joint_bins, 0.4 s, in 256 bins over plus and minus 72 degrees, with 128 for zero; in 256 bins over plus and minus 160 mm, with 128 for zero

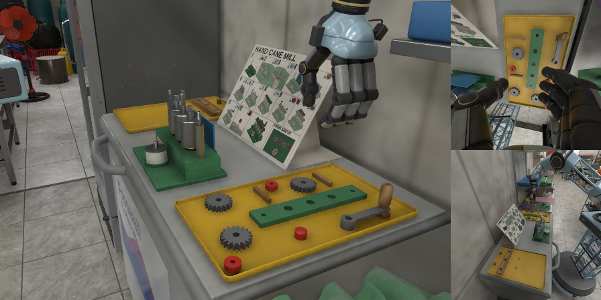R joints 30 52 -40 79 40 70 32, 548 -584 1085, 4 17 -98, -33 -93 -17, 62, tips 0 -47 176, 30 39 178, 0 38 178, -30 39 178. Torso joints 631. Base. Camera -67 -924 1286, 65 65 -39, 70 -71 0

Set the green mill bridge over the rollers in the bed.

128 128 128 129 129 127 128 90 128 130 128 128 128 128 128 128 128 128 128 128 128 128 128 128
